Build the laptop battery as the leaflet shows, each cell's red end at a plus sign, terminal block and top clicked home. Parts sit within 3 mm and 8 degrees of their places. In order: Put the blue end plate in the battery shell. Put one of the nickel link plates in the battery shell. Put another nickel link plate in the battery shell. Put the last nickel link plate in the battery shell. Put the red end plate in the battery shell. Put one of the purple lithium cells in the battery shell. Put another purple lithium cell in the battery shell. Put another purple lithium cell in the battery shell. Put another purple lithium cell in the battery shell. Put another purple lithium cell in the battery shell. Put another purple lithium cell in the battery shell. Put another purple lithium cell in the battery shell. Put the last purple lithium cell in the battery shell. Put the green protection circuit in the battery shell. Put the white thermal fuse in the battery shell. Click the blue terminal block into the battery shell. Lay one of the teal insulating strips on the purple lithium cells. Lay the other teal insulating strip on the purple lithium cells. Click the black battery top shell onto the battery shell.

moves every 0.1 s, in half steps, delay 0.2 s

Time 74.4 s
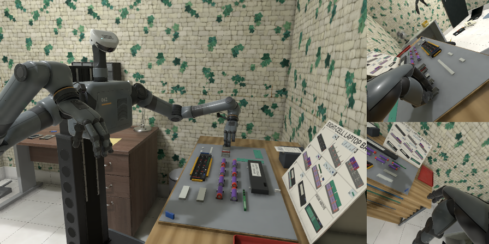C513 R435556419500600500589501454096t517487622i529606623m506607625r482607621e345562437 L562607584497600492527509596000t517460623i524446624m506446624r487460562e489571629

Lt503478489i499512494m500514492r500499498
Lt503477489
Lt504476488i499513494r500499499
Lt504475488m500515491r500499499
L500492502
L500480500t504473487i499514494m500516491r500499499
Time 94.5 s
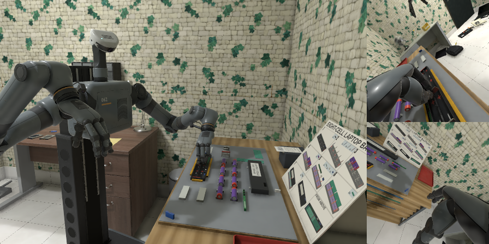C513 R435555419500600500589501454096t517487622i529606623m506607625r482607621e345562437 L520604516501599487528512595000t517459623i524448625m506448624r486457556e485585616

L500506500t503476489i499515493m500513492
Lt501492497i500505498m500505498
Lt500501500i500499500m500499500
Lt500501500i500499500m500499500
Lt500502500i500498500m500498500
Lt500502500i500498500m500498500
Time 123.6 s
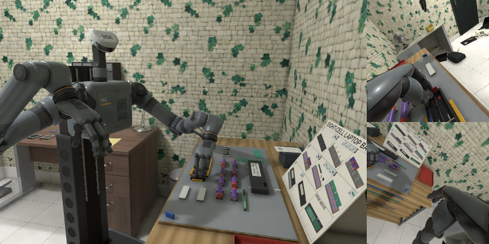C513 R434555419500600500589501454096t517487622i529606623m506607625r482607621e345562437 L514604483491599490529512595000t517458622i524447625m506448624r486457557e493581588

L504500502497492488500i498521489
R502500502 L504500500498476492500
L502500500500478494500
L502500500500490494500
L502500500498502494500
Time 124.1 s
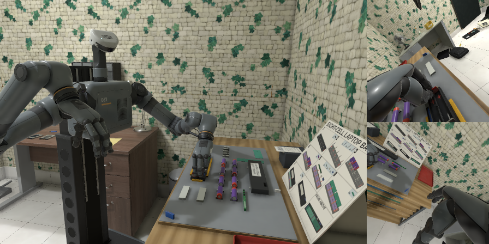C513 R435555419500600500589501454096t517487622i529606623m506607625r482607621e345562437 L513604483499599489521511597000t517459623i524447624m506447624r486457557e492583591

R500500498 L500500502498512494500
L500500502500510496500
hold
hold
hold
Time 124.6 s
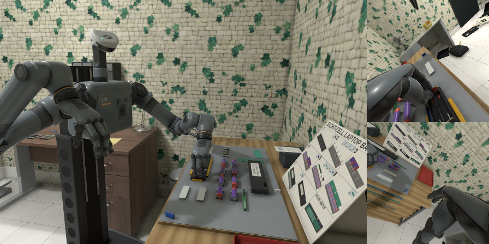C513 R435555418500600500589501454096t517487622i529606623m506607625r482607621e345562437 L513604483502599488526511596000t517459623i524447624m506448624r486457557e492583592

R500500502 L500504500t504477490i499516493m500511494
Lt501492497i500506498m500504498
Lt500501500i500499500m500499500
Lt500501500i500499500m500499500
Lt500502500i500499500m500498500
Lt500503500i500498499m500498499
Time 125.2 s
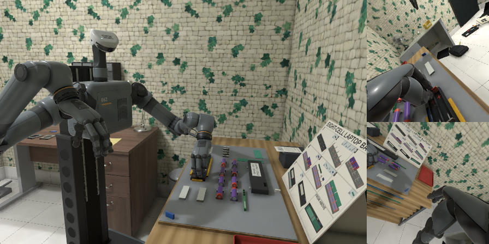C513 R435555419500600500589501454096t517487622i529606623m506607625r482607621e345562437 L513604483502599488526511596000t517460623i524445625m506446625r486457557e492583592

Lt500507500i501493499m500494499r500501501
L500502502t500510501i501492499m500493500r500501505
Lt499511501i501494500m500495500r500503507
Lt499511502i500498501r500502507
Lr500501505
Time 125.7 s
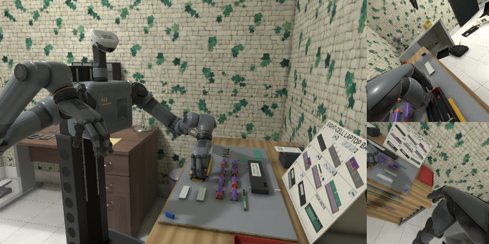C513 R435556419500600500589501454096t517487622i529606623m506607625r482607621e345562437 L513604483502599488526511596009t517465622i525438624m506439624r487458559e492583592

Lt500508501i500501500r500500503
Lt500507502m500500501
Lr500500501
hold
hold
Lt500505501
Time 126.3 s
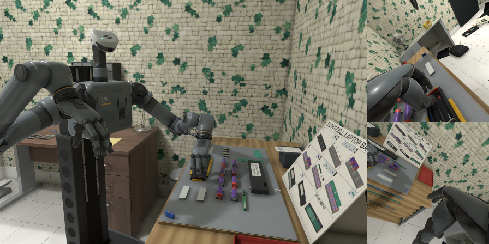C513 R435555419500600500589501454096t517487622i529606623m506607625r482607621e345562437 L513604483502599488526511596016t517471624i525438624m506438625r487460566e492582592

Lt500504501
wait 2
Lt500503501
L502504502
L500494502
L502482500500498500500t500508500i500496500m500496499
L508468498500490500500i501493500m500492499
L516466497502480500500t500503499m500493500
L526474495502466502500
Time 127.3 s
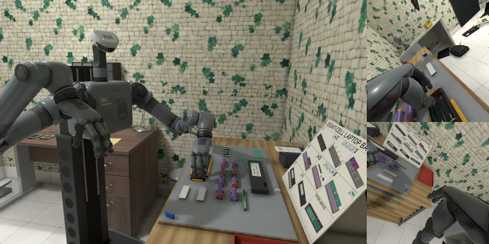C513 R435556419499600500589501454096t517487622i529606623m506607625r482607621e345562437 L514600483502599489523511597024t517476624i525435624m506435624r487460566e493581591

L536482492502454502500i500498500
L541486490504444502500
L545488489504438502500
L547492489502436502500
L547496489502436502500
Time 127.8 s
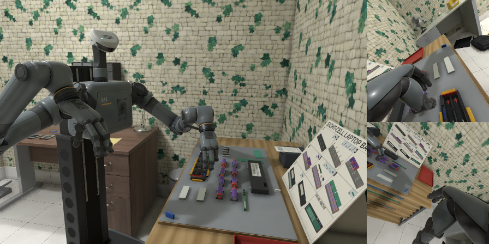C513 R435555419499600500589501454096t517487622i529606623m506607625r482607621e345562437 L526595481504600494472507596029t517476624i526430624m506431625r487460566e494580587

L549498489504436504500
L549500489502438504500
L549502489502436502500
L547504489502438502500
L543506490500442504500
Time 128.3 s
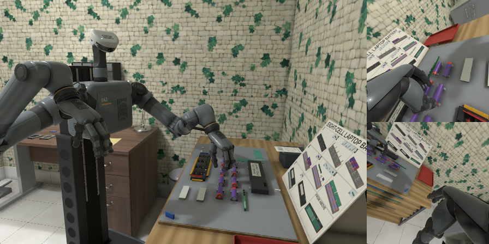C513 R435555419499600500589501454096t517487622i529606623m506607625r482607621e345562437 L539595478502600499422502562029t517476624i526430624m506431625r487460566e493579576

L540510492500448504500
R500500500 L534512494502456502500
L526514495502466500500e500480470
L516516497500476500500e503484484
L510516499500486500500e504490496
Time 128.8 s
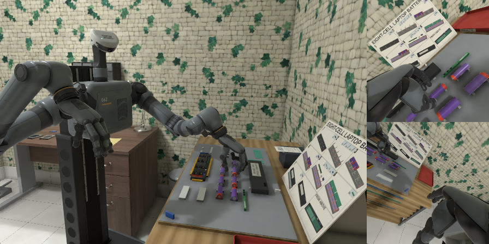C513 R435556419499600500589501454096t517487622i529606623m506607625r482607621e345562437 L548597476499600500404499527029t517476624i526430624m506431625r487460566e492574564

L504510500e506492502
L502504500e506494506
hold
hold
L500506500
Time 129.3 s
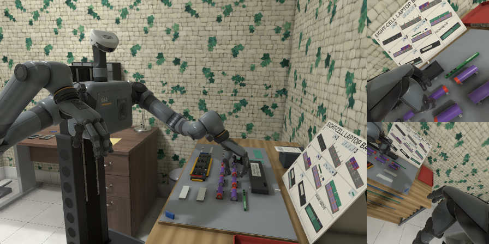C513 R435556419499600500589501454096t517487622i529606623m506607625r482607621e345562437 L549600476499600500402499521029t517476624i526430624m506431625r487460566e493572564

L500512500
L498520500
L498524502t500496500i500502500m500503500
L500522502t500494500i500504500m500505500
L500518500m500505500
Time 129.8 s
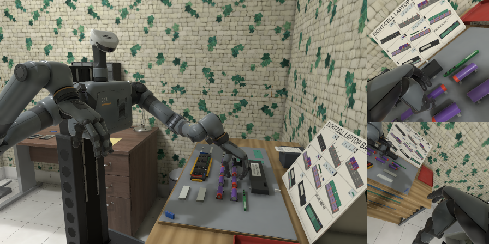C513 R435556419499600500589501454096t517487622i529606623m506607625r482607621e345562437 L549604476499600500402499521026t517475624i526431624m506432625r487460566e492573564

L500512500t500495500i500504500m500505500
L500506500t500496500i500504500m500505500
Lt500496500i500504500m500505500
Lt500501500i500504500m500500499
Lt500501500i500504500m500500499
